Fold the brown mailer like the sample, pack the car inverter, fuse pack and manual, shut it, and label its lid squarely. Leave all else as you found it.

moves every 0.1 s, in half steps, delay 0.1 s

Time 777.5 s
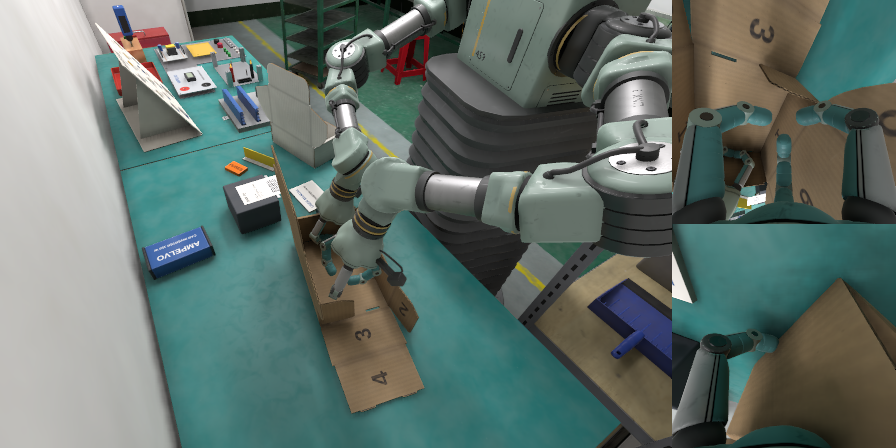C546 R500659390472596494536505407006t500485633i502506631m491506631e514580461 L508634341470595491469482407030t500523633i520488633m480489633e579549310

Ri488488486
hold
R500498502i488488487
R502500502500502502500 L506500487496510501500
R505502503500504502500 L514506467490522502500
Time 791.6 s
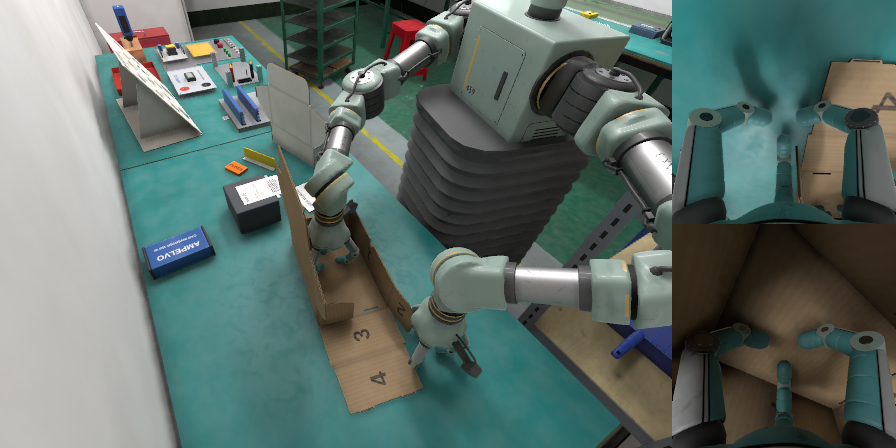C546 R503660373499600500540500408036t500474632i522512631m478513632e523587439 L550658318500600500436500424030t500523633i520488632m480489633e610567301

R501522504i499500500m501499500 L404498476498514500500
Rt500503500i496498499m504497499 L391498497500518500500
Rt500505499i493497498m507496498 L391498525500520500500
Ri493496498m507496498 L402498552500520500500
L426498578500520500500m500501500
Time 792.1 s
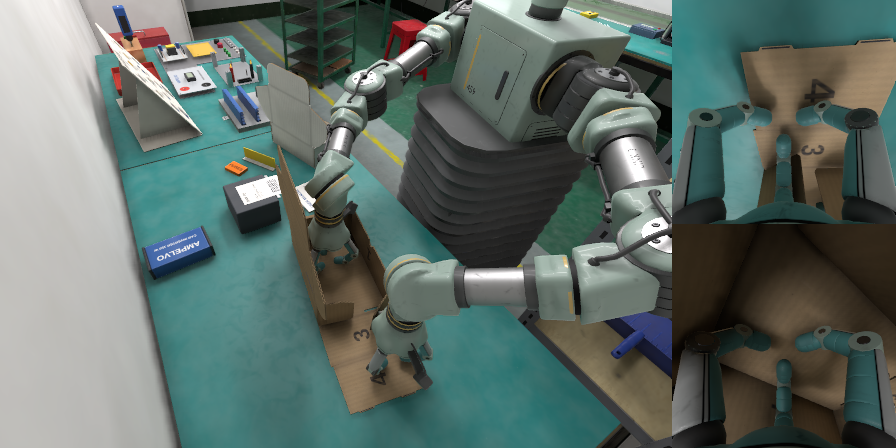C546 R503661372499600500539500408025t500478629i517510628m483510629e524588439 L530658318500600500427500432030t500523633i520488632m480488633e591567305

Rt500501502i500500501m500500501 L449496594500522502500
Rt500499503i503502503m497501503 L481498600500522502500
Rm496502503 L507498597500520500500e466494515
Rt500497504i505503504 L527498578500516500500
Rm495503504 L534498561
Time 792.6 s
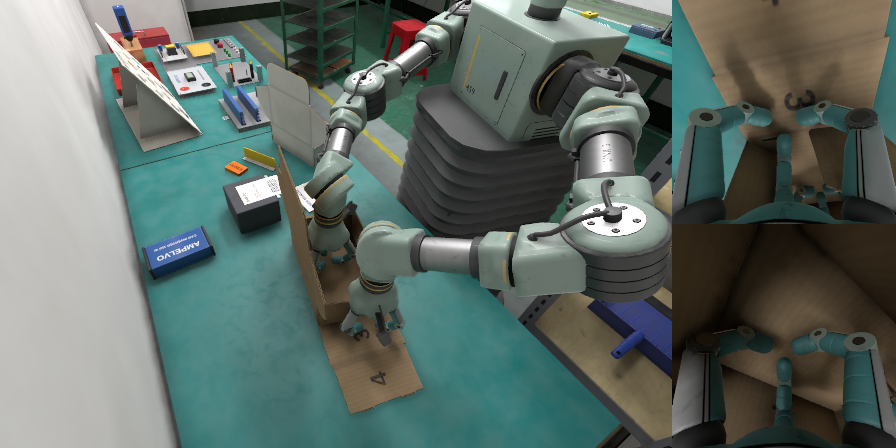C546 R503661373499600500539500408022t500479628i515509628m484509628e524588439 L525658336500600500418500443030t500523633i520488632m480489633e581567309

Ri506503504 L532498537500506500500
Rt500496504m494503504 L517496513500502500500m500499500
L489486476500494500500
L466474439500488500500m499497500
L463460403500482500500
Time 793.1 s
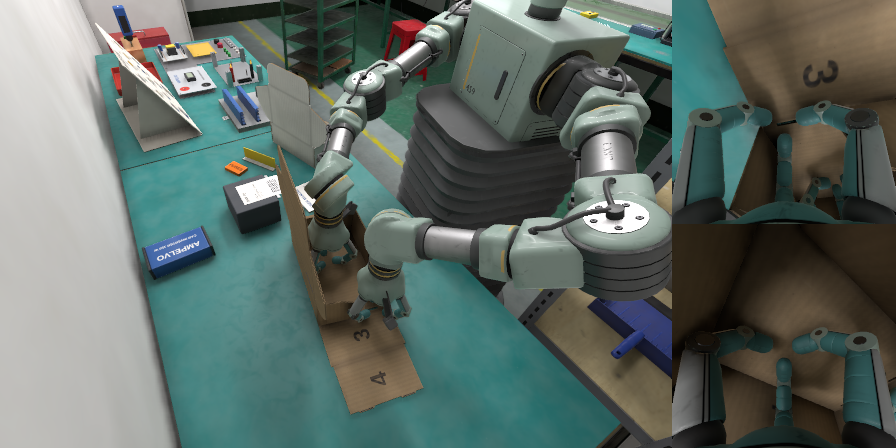C546 R503661372499600500539500408024t500478628i516509628m483510628e524588439 L527657337500600500418500443030t500523633i520488632m480489633e583566308

Ri505503504 L479456390500478500500
L498466405502470500500
L507480431504462499500m500501500
L510492455506456499500
L508496466506454497500
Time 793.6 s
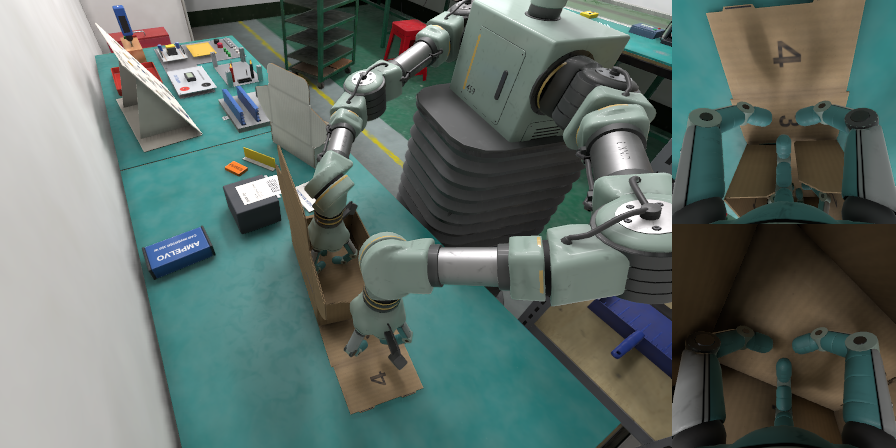C546 R503661372499600500539500408024t500478628i516509628m483510628e524588439 L525651319500600502432502426030t500523633i520488632m479488632e588564306

L506496468506456497500
L508496468506456497500
L510496467506456499500
L508496466506454499500
L508496468506454499500
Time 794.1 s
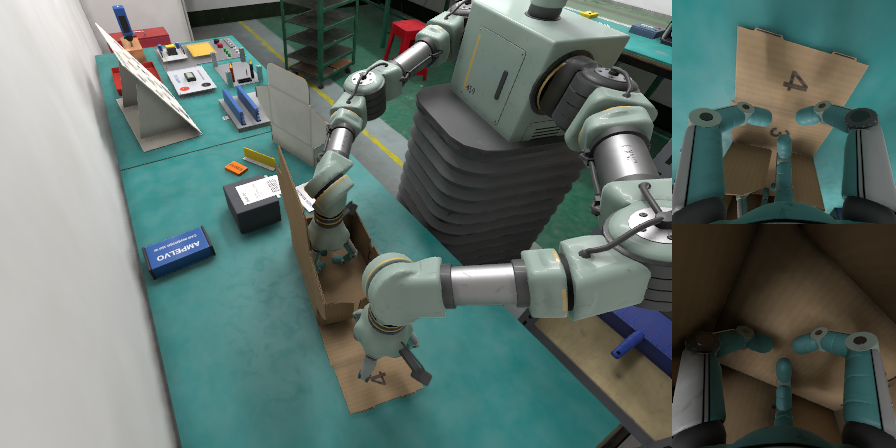C546 R503661372499600500539500408024t500478628i516509628m483510628e524588439 L526651313500600507459506409030t500523633i520488632m480489632e592566305

Ri506504504 L508496466506454499500
L508496468508456498500
L508496468508456498500
L508496468508456498500
L508498468506454497500
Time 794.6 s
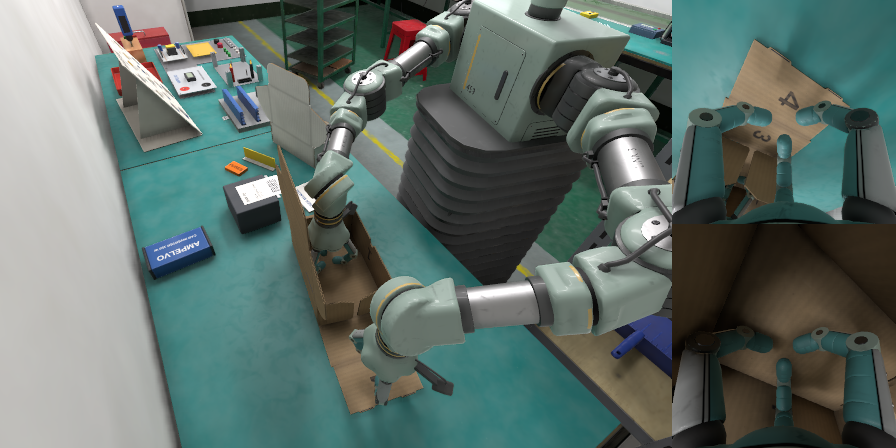C546 R503661372499600500539500408025t500478628i517510628m483510628e524588439 L528650306498599512490512401030t500523633i520488632m480489632e595567304

L510496467506454497500
L508496468506454497500e506500499
L508496468508456498500
L508496468506458499500
L506496478504470499500
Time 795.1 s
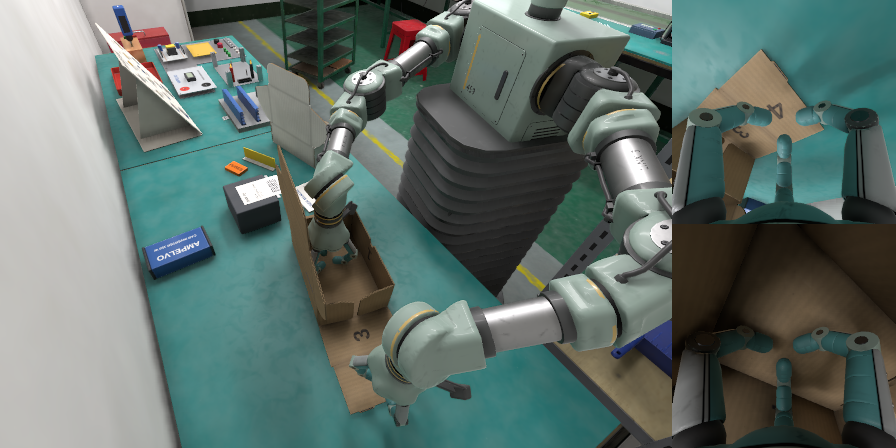C546 R503661372499600500539500408025t500478628i517510628m483510628e524588439 L529650299496599516522516404030t500523633i520488632m480489632e597568303

hold
hold
L500498500
L500498500500500500500
hold
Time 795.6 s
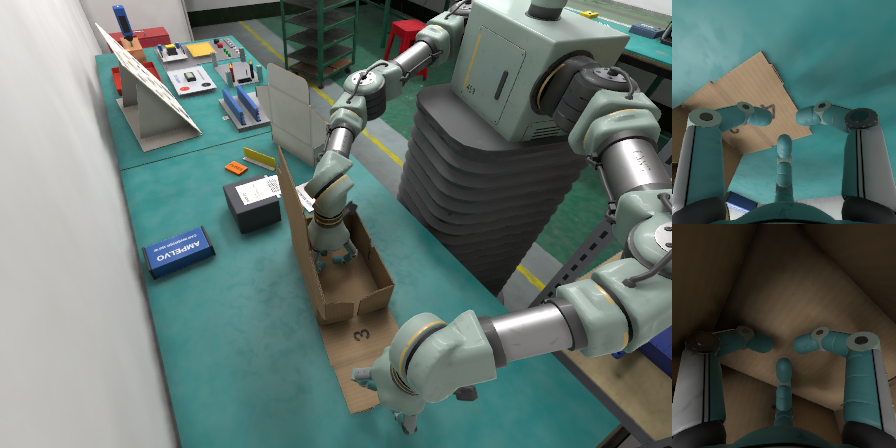C546 R503661372499600500539500408025t500478628i517510628m483510628e524588439 L530650297495599516529517406030t500523633i520488632m480489632e597568303

hold
L503528504500498500500
L507554503
L507562503
L503544504
L500522508
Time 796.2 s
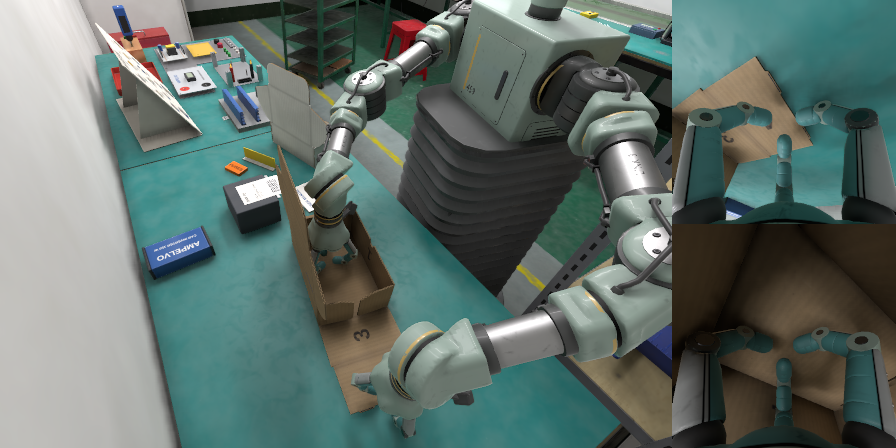C546 R503661372499600500539500408025t500478628i517510628m483510628e524588439 L530658297495598516530517406030t500523633i520488632m480489632e596572304

L497508515
L495502517
L494500520
L495500517
L496496513
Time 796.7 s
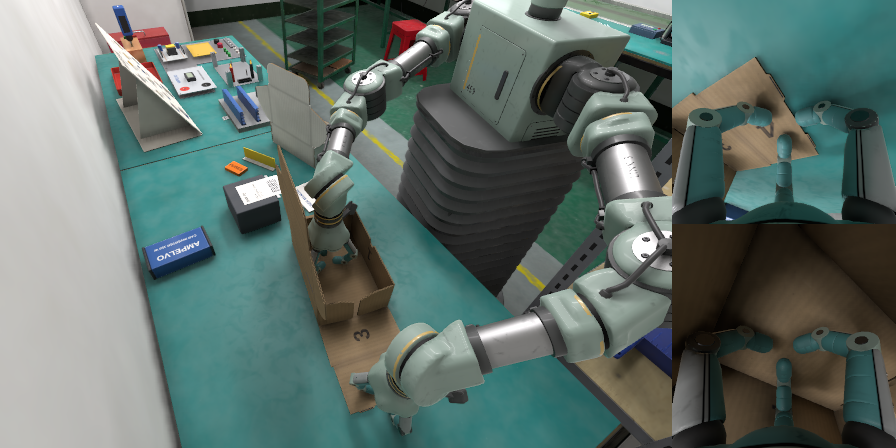C546 R503661372499600500539500408025t500478628i517510628m483510628e524588439 L529660300495599516530517406030t500523632i520488632m480489632e596572304

L498492511
L500484508502500502500
L500472508513500504500
L498458511526500509500
L497450515537500511500t500496499
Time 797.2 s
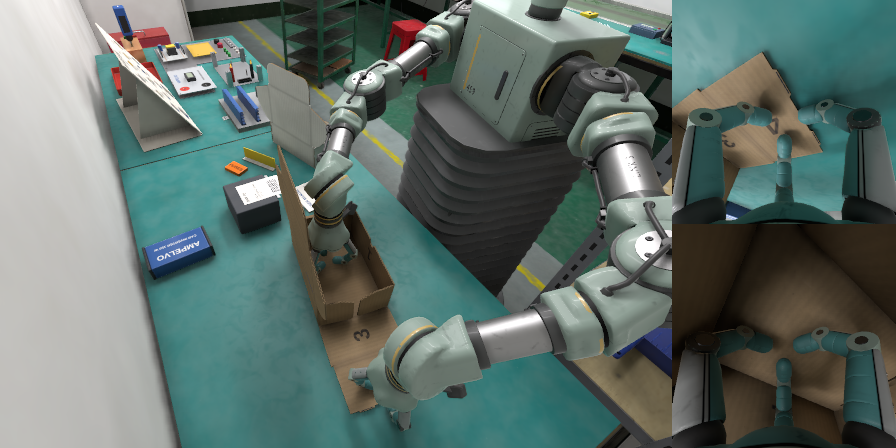C546 R503661372499600500539500408025t500478628i517510628m483510628e524588439 L529657301494598519530520407032t500526634i520488632m480489632e597572303

L494446522542500514500
L491448528539500513500t500493497
L488452535535500512500
L487460539528502509500t500491496
R505516505 L489472539520502506500t500490497
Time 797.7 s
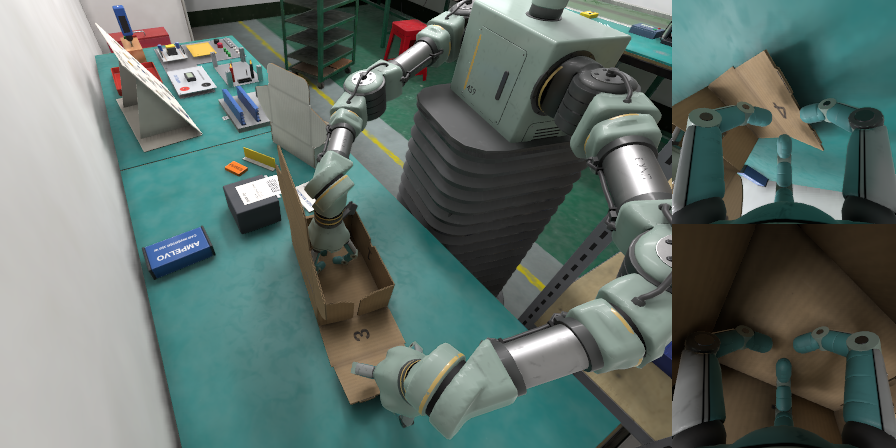C546 R503661372499600500539500408026t500477629i518510628m483509629e524588439 L528647303485590542527544415033t500527632i520488632m480489632e600571303

L495498517506502501500
L506524489495500497500t500496502
L515538460489500496500t500501505
L517538452t500503506
L513526463t500504506
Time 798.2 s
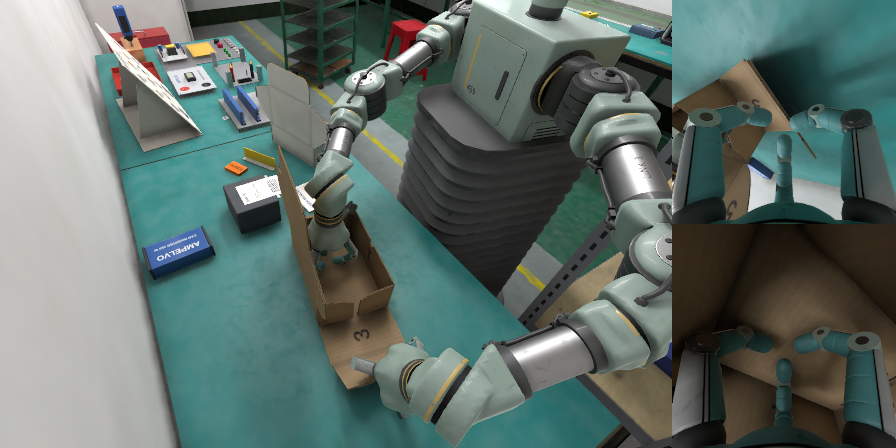C546 R503661372499600500539500408026t500478628i518510628m483510629e524588439 L529648302485589543527545415027t500517630i520488632m480489632e599573303

L508512480498500498500t500504503
L505502493t500504500
hold
hold
hold
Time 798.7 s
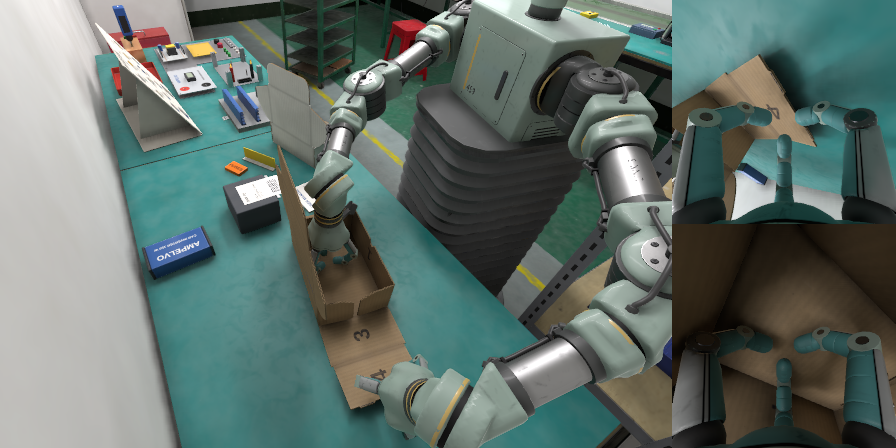C546 R503661372499600500539500408026t500478628i518510628m483510629e524588439 L530651298486590542527544414030t500523633i520488632m480489632e598574303

hold
hold
L500498500
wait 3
L498520502
L496542503500502500500
L495544507
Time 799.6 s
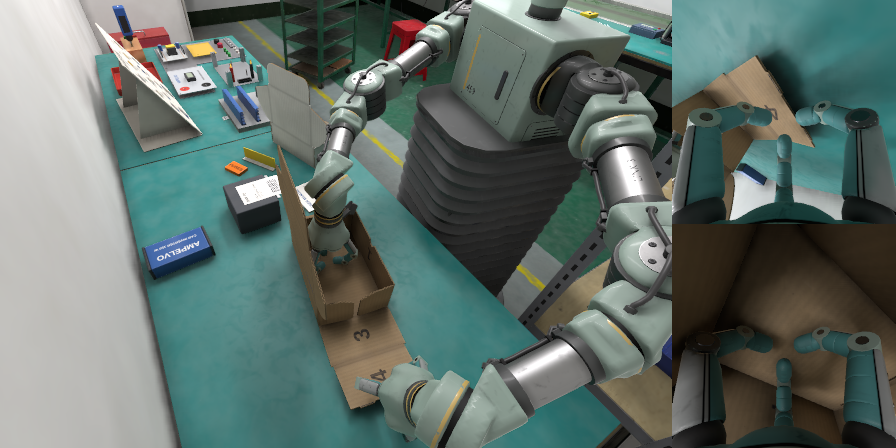C546 R503661372499600500539500408026t500478628i518510628m483510629e524588439 L530653298486590542527544414030t500523633i520488632m480489632e597575304

L494528513
L493510526
L491502536
L488496545507500503500
L487482547513500504500
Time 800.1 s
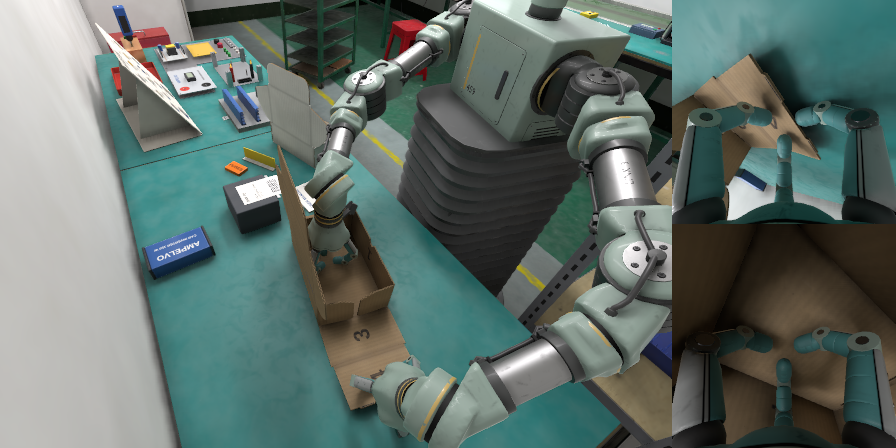C546 R503661372499600500540500408026t500478628i518510628m483510629e524588439 L528657302486590541526544414030t500523632i520488632m480489632e596577304

L488452543520500506500
L489422537522500508500
L487398539522500508500e513466493
L487390547524500508500e511464494
L483392560526500507500
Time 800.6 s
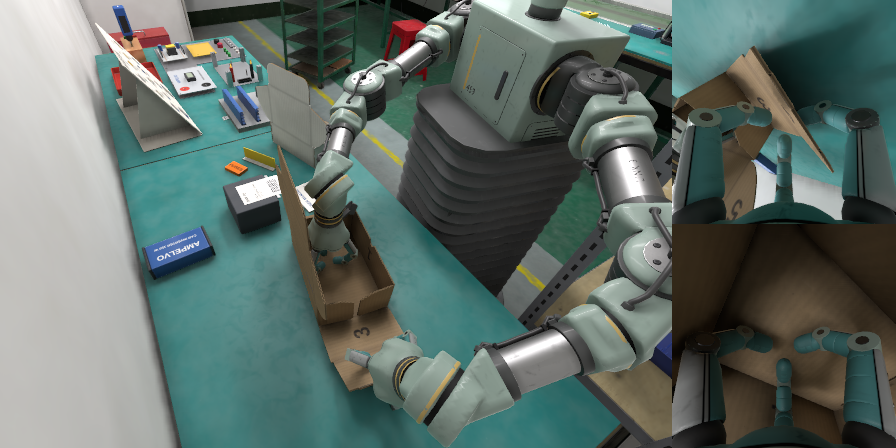C546 R503661372499600500539500408026t500478628i518510628m483510629e524588439 L525642311482583554524556421031t500524633i520488632m480489632e599572303

L479398571528500509500
L475410582529500511500
L471422591531500510500
L469436600531500510500t500498499
L466452607530500508500
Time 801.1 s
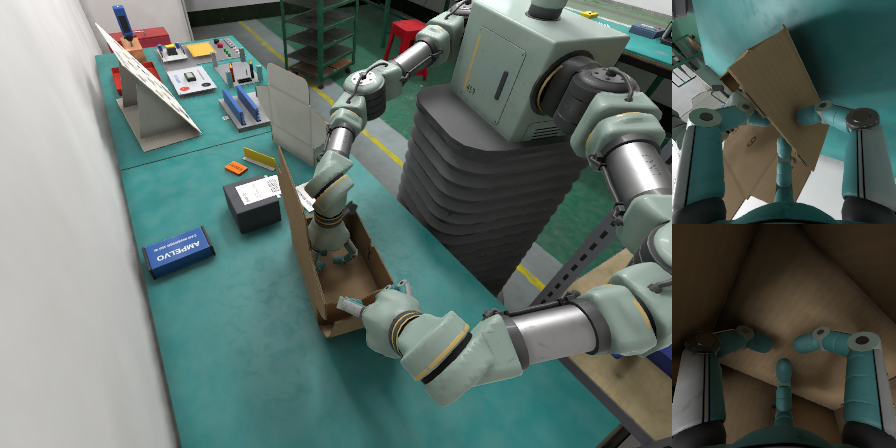C546 R503661372499600500539500408026t500478628i518510628m483510629e524588439 L520624327477569569520573434031t500524633i520488632m480489632e601569302

L465472613528500509500
L465486611528500509500
L475496580i500501500m501501500
L484498546513500504500
hold
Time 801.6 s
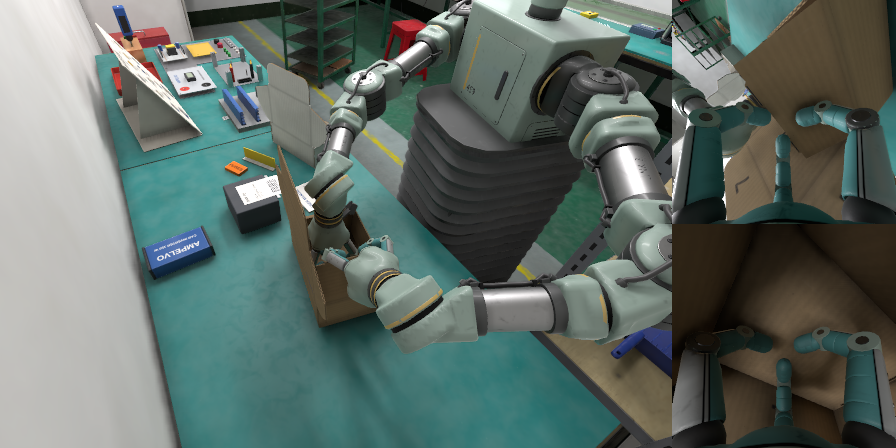C546 R503661372499600500539500408026t500478628i518510628m483510629e524588439 L513620346474556579516583447030t500522632i520488633m480488633e598573303

hold
Lt500500501
hold
L501502504502500502500
L498508509509500502500t500501501
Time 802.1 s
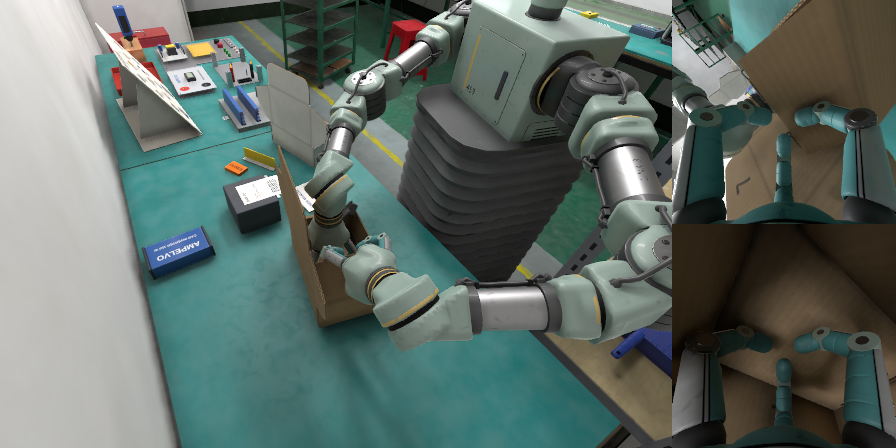C546 R503661372499600500539500408026t500478628i518510628m483510629e524588439 L513620347474554580515584448029t500522632i520488633m480489633e598573303

L498520502511502504500
L505534485
L512546467
L516554456t500502501
L516556458498500498500
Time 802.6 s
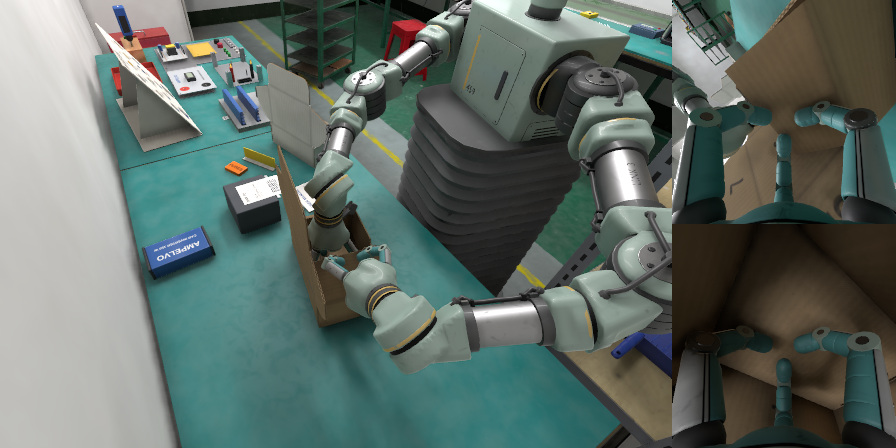C546 R503661372499600500539500408026t500478628i518510628m483510629e524588439 L514627343474550582514587452029t500522632i520488633m480489633e597578304

L512554467494500499500
L508550480491500498500
L502544491t500502501
L502540500498500498500m499500500
L500538502502500500500t500500499
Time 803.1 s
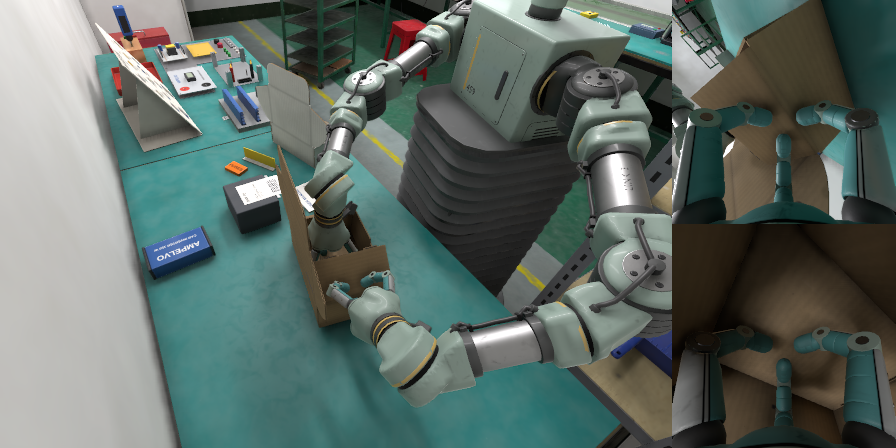C546 R503661372499600500539500408026t500478629i518510628m483510629e524588439 L516637338474553581514585449030t500524633i519487632m481488632e596581305

L500538502504500501500i502501501
L501542504m498502501
L502542502502500500500i502504501
L502540502i501505501
L504530499i502506500m498505500
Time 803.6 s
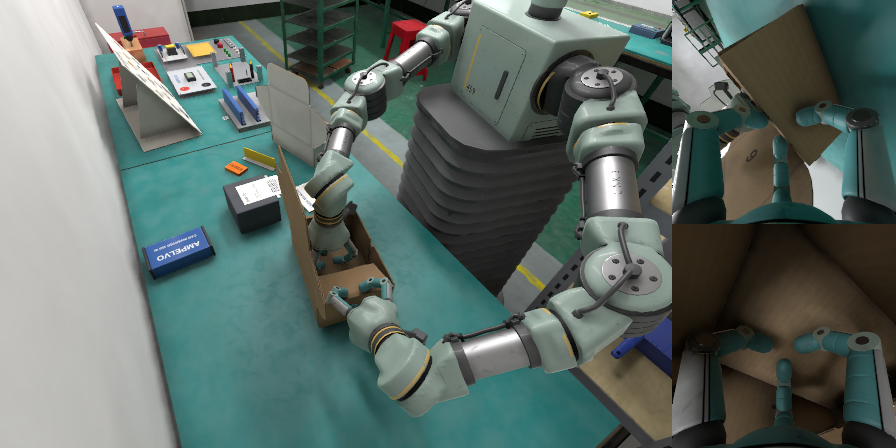C546 R503661372499600499540500408026t500478628i518510628m483510629e524588439 L516642338473550583513587452034t500523632i519483633m481483632e594585306

Lt500498500i499507498m502507498
Lt500496499i496510497m504509497
L502518502498500498500t500494497i493512495m507511495
Lt500494497m508512495
hold
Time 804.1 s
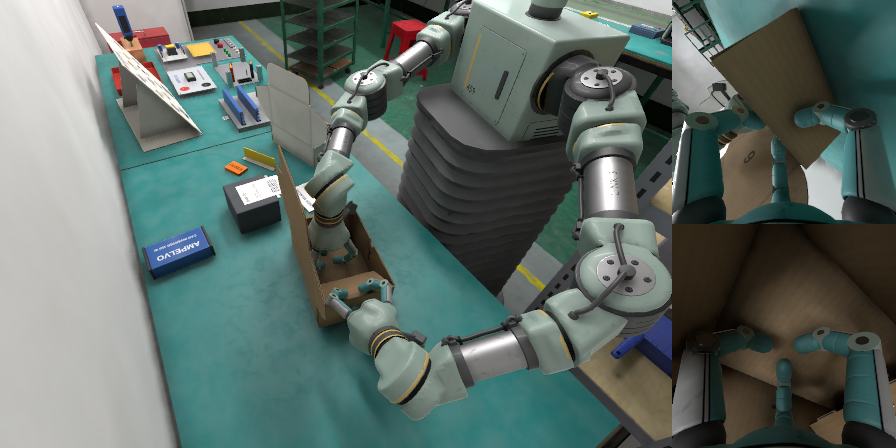C546 R503661373499600499540500408026t500478628i518510628m482510629e524588439 L516643338473549583513587452032t500520630i518481632m482482632e594586306

Li492510495m508510495
L503508504489500496500t500499500i496505498m503505498e495486497
L502492508476500490500t500501500i500500501m499500500
L500480512465500486500t500503501i502500501m498500501
L497474517458500486500t500505501i504499500m496499500
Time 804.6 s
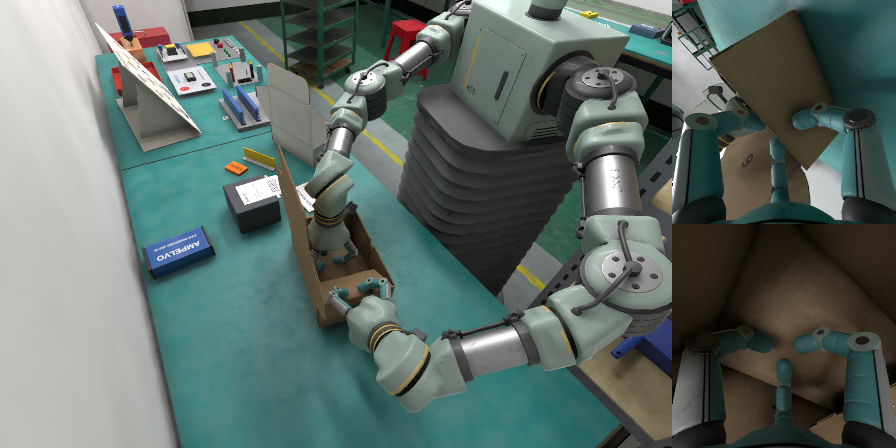C546 R503661372499600500540500408026t500478628i518510628m483510629e524588439 L516643338475558577516581444033t500520630i518480632m482481631e594581305

L495476517457500486500t500505500i505499500m495499500
L495484517455500486500t500509503i510497505m490498505
L495490517457500486500t500512506i512500506m490500506
L497494515457500486500i511501506m493500505
L497498515457500486500t500504502i508502503m495502502
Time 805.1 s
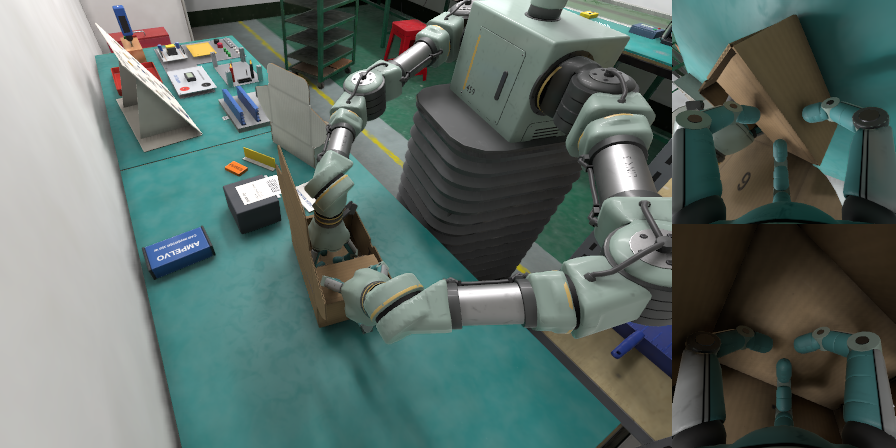C546 R503661372499600500539500408026t500478628i518510628m483510629e524588439 L515640341482581556523558422055t500534635i530478637m471479637e593571305

L496504513457500486500i506504502m498503500
L498508511455500486500i505504501
L498514511455500486500t500500501i503504501m501501499
L500516508455500486500i501503500
L498522509457500486500
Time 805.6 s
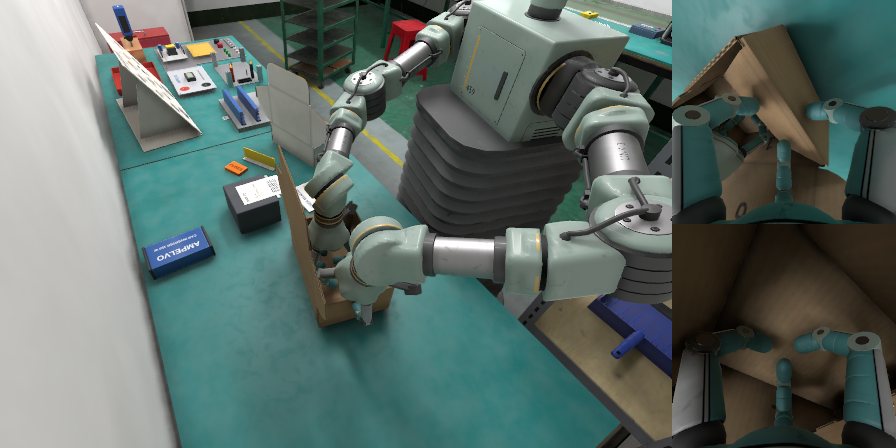C546 R503661372499600500539500408026t500478628i518510628m483510629e524588439 L515643342491596528528529408057t500535636i535483638m470482636e584564308

L497524507457500486500i499501499
L499530504457500486500i498501499
L500538502463500489500i498501499
L500546500i498501500
L502554498i498501500e474518515
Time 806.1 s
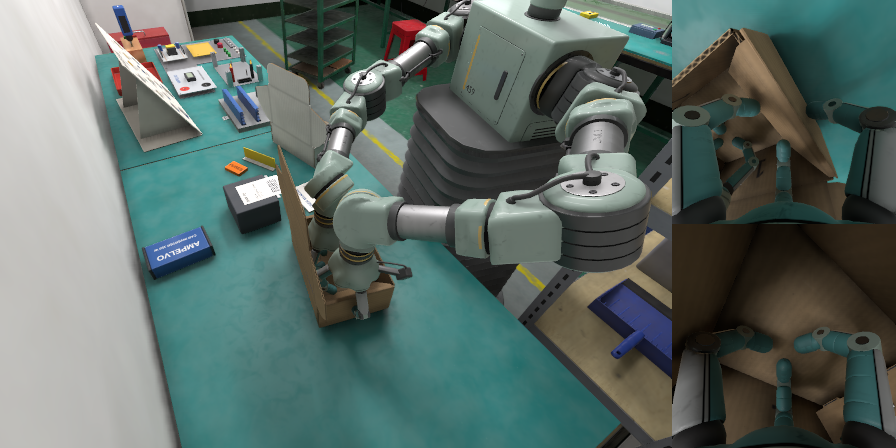C546 R503661372499600499540500408026t500478628i518510628m483510629e524588439 L515649342500600501529501404056t500535636i533482637m470482636e573561314

L502556498i498501500e483526509
L504546497i498501500e487528507
L502528500e494520503
hold
Li499502500
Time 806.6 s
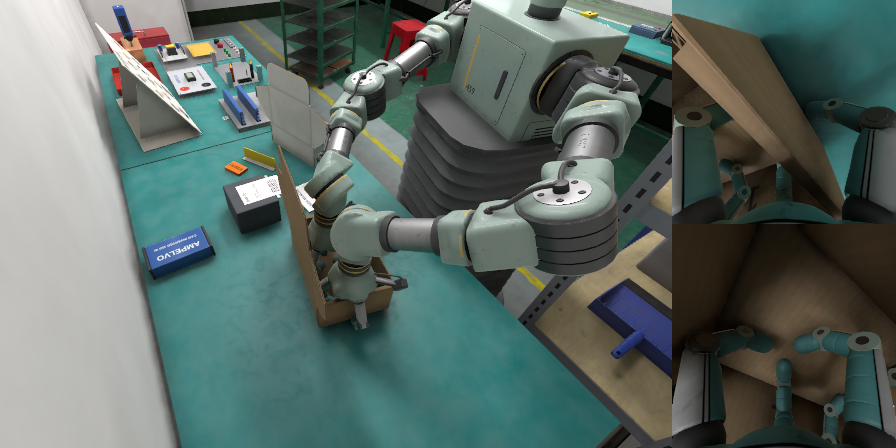C546 R503661372499600500539500408026t500478628i518510628m483510629e524588439 L515658341500600500529500404055t500535636i531482637m470482636e571565315

L500498502
hold
Lt500497497i496503495m504503496
L502496498504500501500t500496496
L501494496507500503500t500496497i497502497m504503497
L503492493511500504500i496503499m504503499
L502488491511500504500m499501500
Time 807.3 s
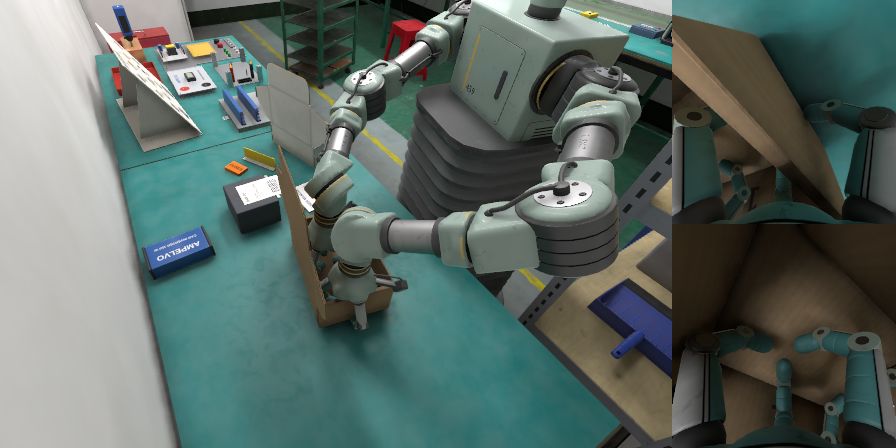C546 R503661372499600500539500408026t500478628i518510628m483510629e524588439 L515658341499600502529502404048t500531633i528483634m473483633e572565314

L502488491513500504500t500499500i497503498
L502486491511500504500t500498500i498503497
L502486491513500504500i499503497
L502488491513500504500i498503498
L502492491513500504500t500493500i498504499
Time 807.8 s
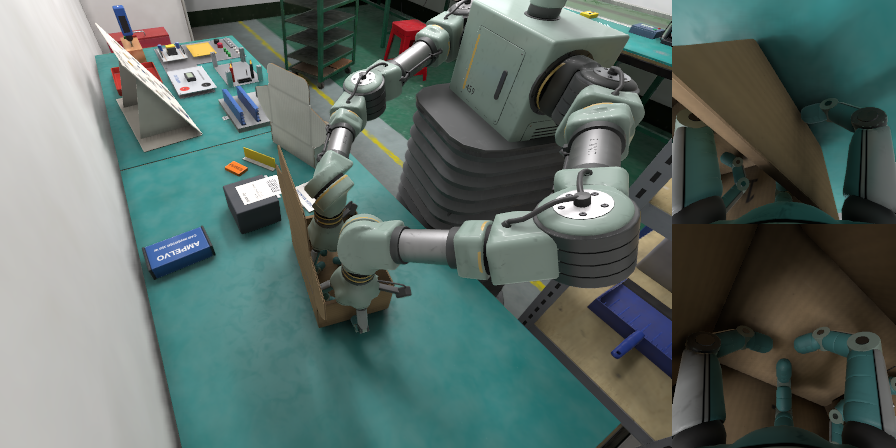C546 R503661372499600499540500408026t500478628i518510628m482510629e524588439 L515656340496599510529511405047t500528633i527482634m472483634e577566311

L504492491511500504500
L504492491511500504500t500494500
L504492489511500504500t500499500
L504492489513500504500t500502499
L504492489511500504500i503502500
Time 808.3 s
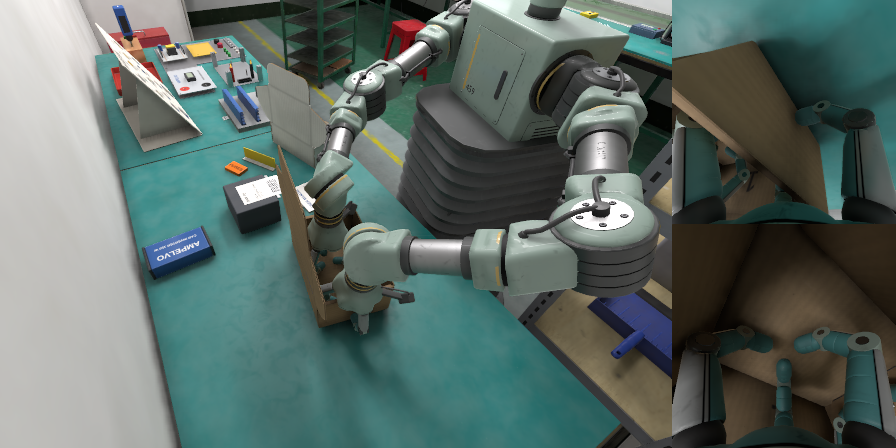C546 R503661372499600499540500408026t500478628i518510628m482510629e524588439 L515655339494598519528519406044t500522633i526481635m471481634e581568309

L504492489t500496497i494508496m509507496
Lt500489494i486513491m517512491
Lt500486493i480516487m521515487
hold
Lt500486493i487515489m513515490
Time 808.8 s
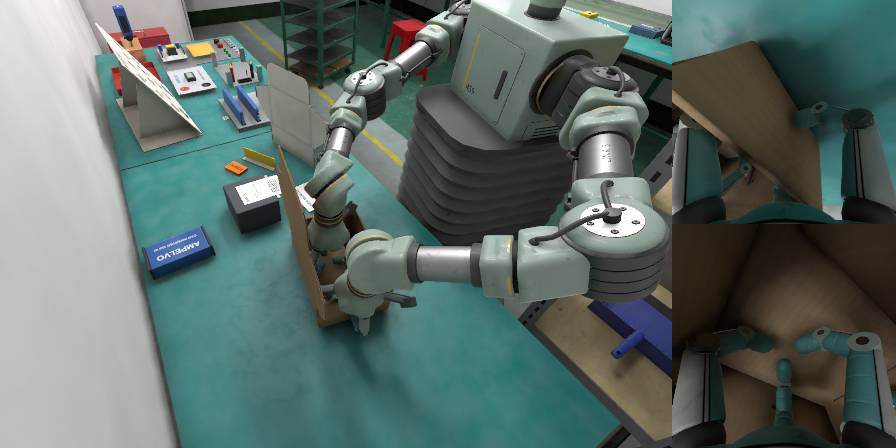C546 R503661372499600499540500408026t500478628i518511628m482510629e524588439 L516655339493597523528524407030t500519631i518483631m482483631e582568309

Lt500485492i491513492m509513493
Lt500485492i493512494m507512495
Lt500485491i493511495m507511495
Lt500485490i492511495m508511495
L500496502t500487492i489510492m511510492
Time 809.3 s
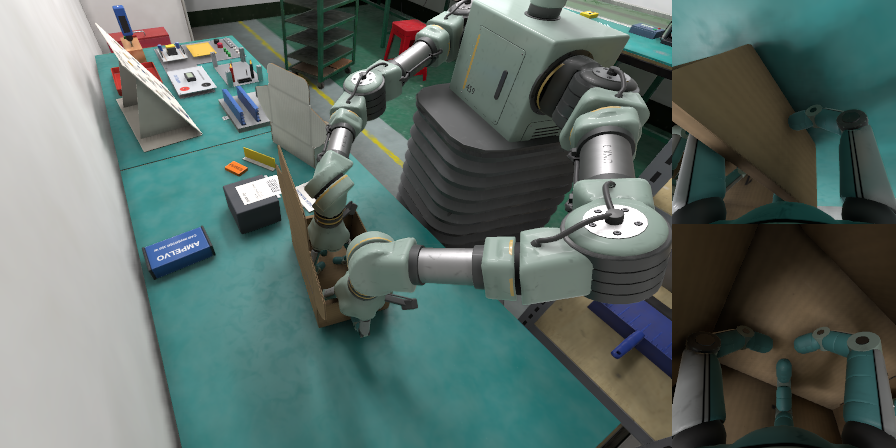C546 R503661372499600500539500408026t500478628i518510628m482510629e524588439 L516655338493597522528523407016t500513631i514489629m487490628e582568308

hold
L500494502502500502500
L500490502504500501500
L500488502
L500486502504502501500
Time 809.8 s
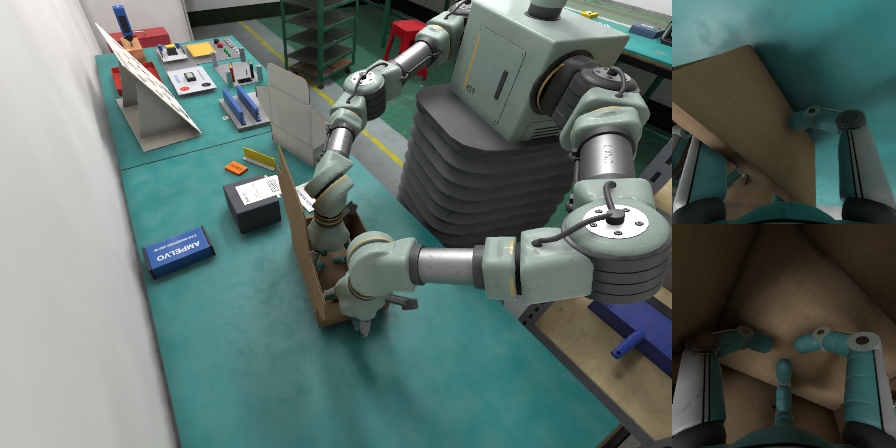C546 R503661372499600500539500408026t500478628i518510628m482510629e524588439 L516655338493597522529524407012t500513631i511490629m489490628e583568308

L500486502504502501500
hold
hold
hold
L500504502489500496500
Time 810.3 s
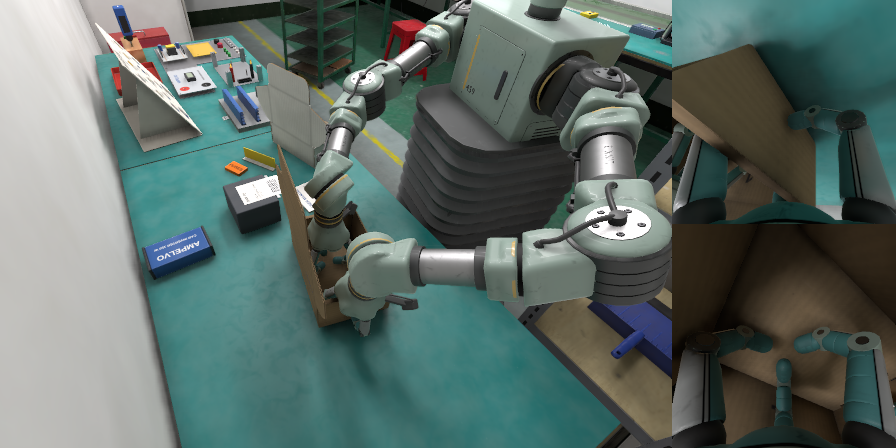C546 R503661372499600500539500408026t500478629i518510628m482510628e524587439 L516654338493597523528525407012t500513632i510490629m490490629e583568308

L500518502476500492500
L501530504465500488500
L501536504463500489500
L501536504474500491500
Lt500488494i495509495m505509496
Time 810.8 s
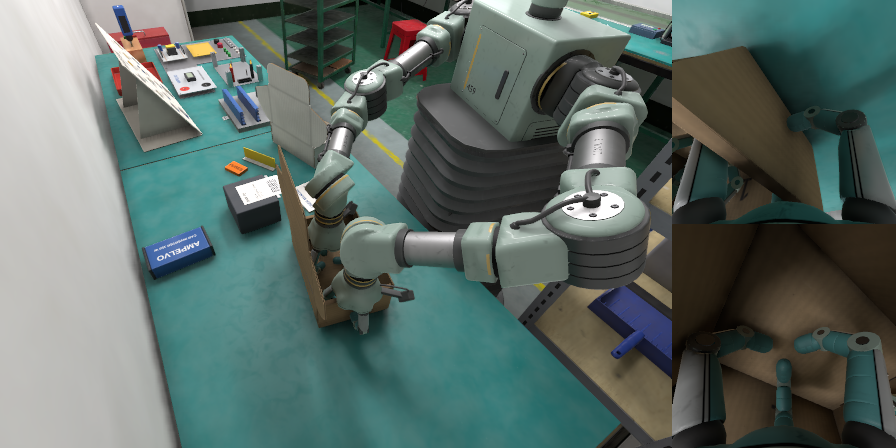C546 R503661372499600499540500408026t500478629i518511628m482510629e524588439 L516657337498600503530504405008t500512630i507490626m493490625e575565312

L504522501
Li495508496m503509498
L506514501500502498500
hold
L505512503
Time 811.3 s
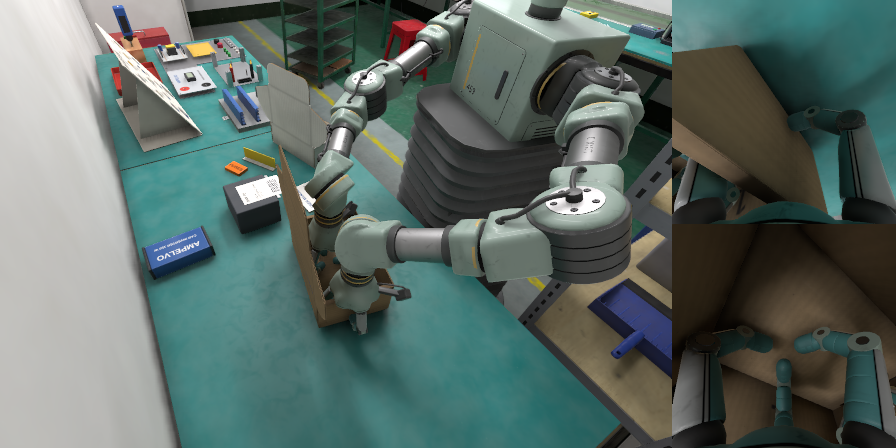C546 R503661372499600499540500408026t500478629i518511628m482510629e524588439 L515658337499600501529502404008t500512630i507491626m494491626e574566313

Lt500490495i496506496m502507498
L505510503t500497498i499502498m501502499
L505506505500500498500t500501500i501500500m499500500
L505504505t500502500i502499500m498499500
L503500506t500504501i503498501m497498501
L503494506498500498500t500504501i504498501m496497501
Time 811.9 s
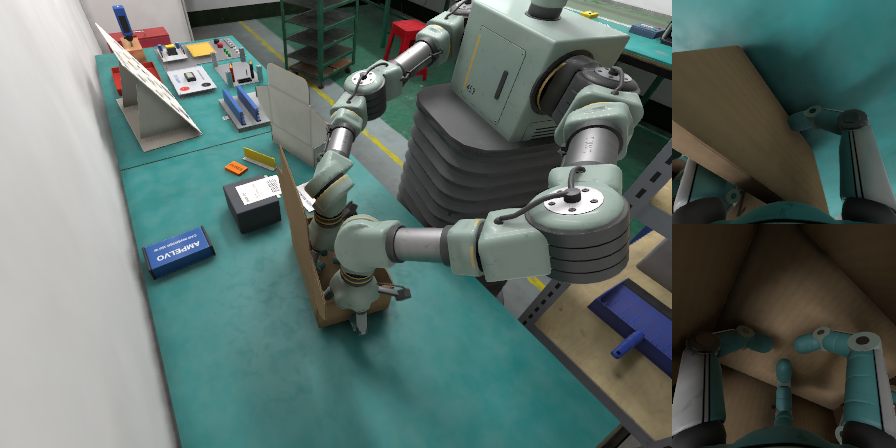C546 R503661372499600500539500408026t500478629i518510628m482510629e524588439 L516659337499600501529501404011t500515630i509490626m493490626e573566313

L501486506t500508501i507498503m493498503
L501462504t500507501i507499504m492499504
L501436504t500504501i506500504m493500504
L502414502i504500503m495500503e508446498
L502408500i503500502e512444498
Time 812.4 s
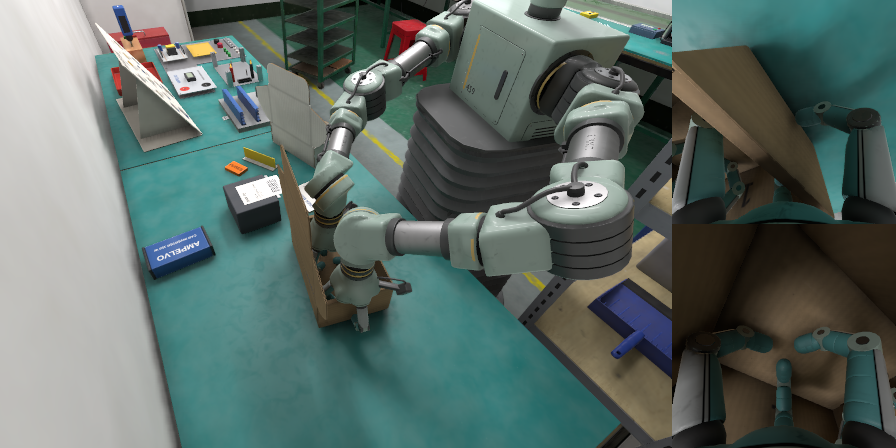C546 R503661372499600500539500408026t500478629i518511628m482510629e524588439 L516652338500600500529500404027t500523632i517488631m483488631e574561313

L506412489m498500502
L508424478
R505512505 L506452478
R505506505 L504484487m499500500
R503502506 L501510496
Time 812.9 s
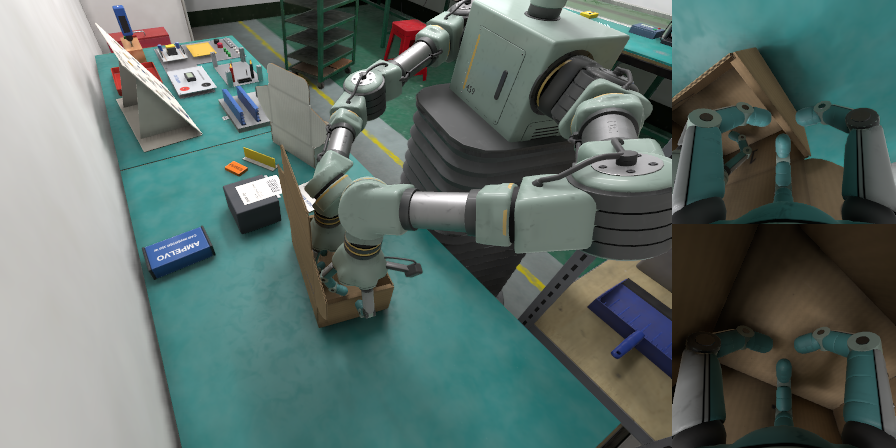C546 R503661372499600500540500408026t500478629i518511628m482510629e524588439 L517637335500600500529500404030t500523632i520488633m481488633e578553311

R503496506 L500524502
R503490506 L501528504
R503480506 L503532504
R503446504 L504538501i500499502m499499502
R501410504t500499501i501500501m498501501 L506540499
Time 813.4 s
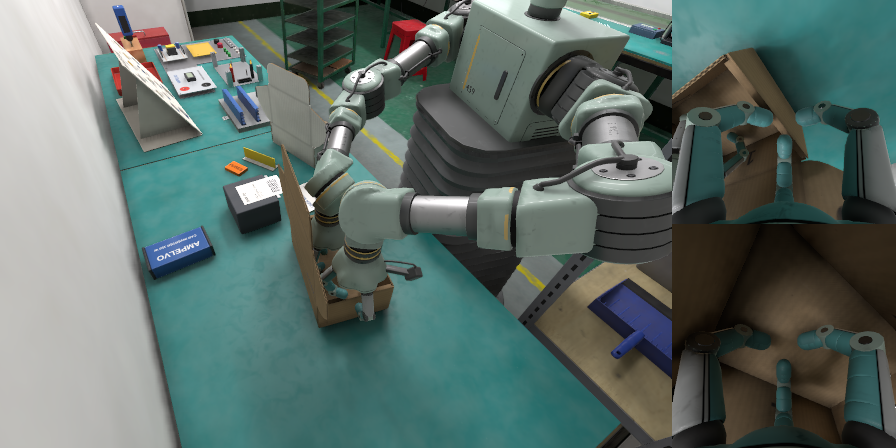C546 R503659373500600500540500408034t500475632i522513632m479512632e523586439 L516640335499600500529501404028t500523632i519490629m481490630e578555311

R499380504500498500500t500498501m499501501 L506538497i501497505m499497504
R500376508500494500500 Li502496507m498496506
R500396522500484498500 Li502495508m498495507
R505426538500470498500 L507534495i502495509m497495508
R506456552502462498500 L507522495i502494510m497494509
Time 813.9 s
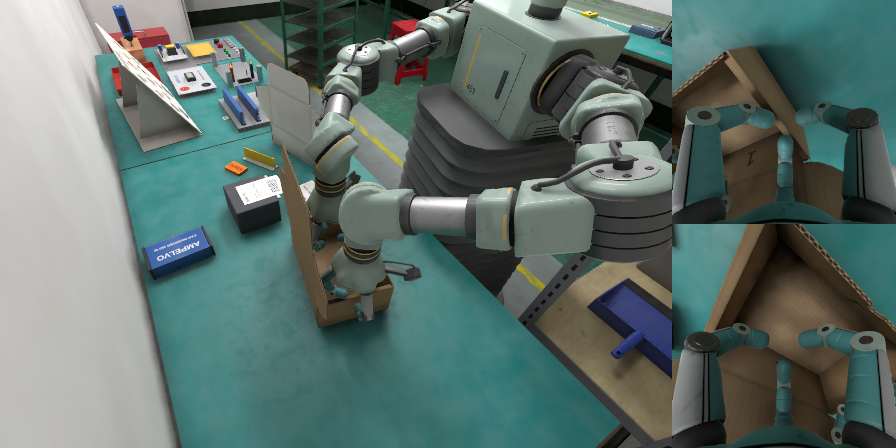C546 R504637375500600499544500410036t500474633i523513633m478513633e516572445 L516640335499600501529501404027t500523632i519491628m482491628e578555312

R507472558502456500500t500501500 L507508497i502493510m496493509
R508482560502456500500 L507492497i503493510m495493509
R510484561500456500500 L508478498497502496500i503493509m495493508
R512484561500456500500 L514472508498516498500i504494507m494494506
R512482561500458500500 L520470519498530498500i505496504
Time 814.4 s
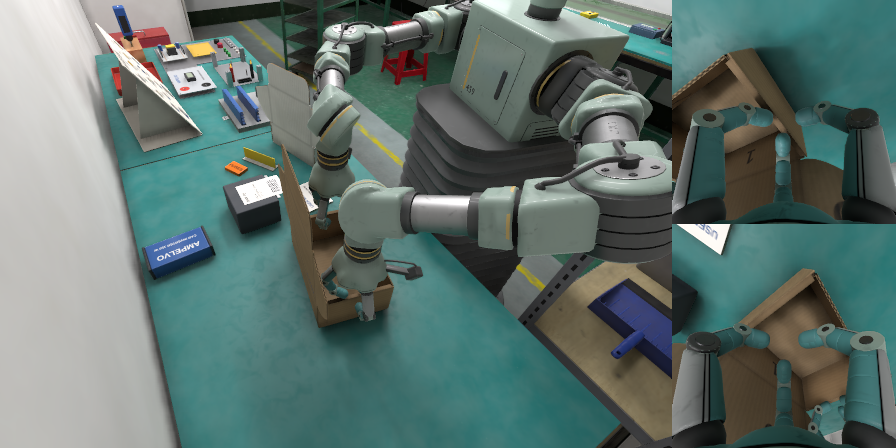C546 R505632386500600500569500427036t500474633i523513633m478513633e509567458 L516638334500600500529500404031t500523632i519486636m480486636e579553311

R509484545500468500500 L527468525498544500500i502500499m499501498
L527468525500548500500i499504495m503504495
L527470523500550500500i498504494m503504495
L525472522500546500500m502503497
L520480517500532500500
